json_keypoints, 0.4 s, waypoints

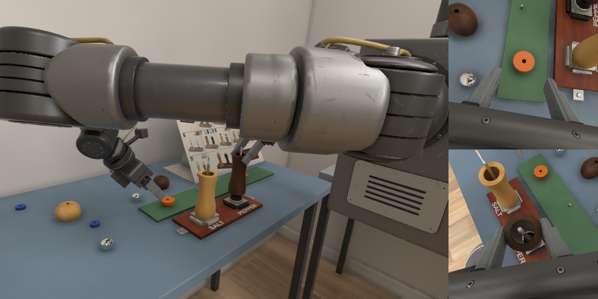R 448 24 158, 18 62 -76, 96 -28 0, 49. L 565 234 67, -3 -64 -77, -100 4 0, 63. Camera -19 605 392, 65 -71 -28, -72 -69 9
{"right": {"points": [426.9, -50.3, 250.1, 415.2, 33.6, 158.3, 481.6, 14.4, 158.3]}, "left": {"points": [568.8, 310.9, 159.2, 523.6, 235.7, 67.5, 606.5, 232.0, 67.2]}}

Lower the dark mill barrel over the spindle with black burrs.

{"right": {"points": [427.5, -51.4, 240.3, 418.6, 30.8, 148.4, 475.9, 15.8, 148.5]}, "left": {"points": [568.1, 310.8, 158.9, 522.8, 235.1, 67.5, 605.7, 231.4, 67.2]}}
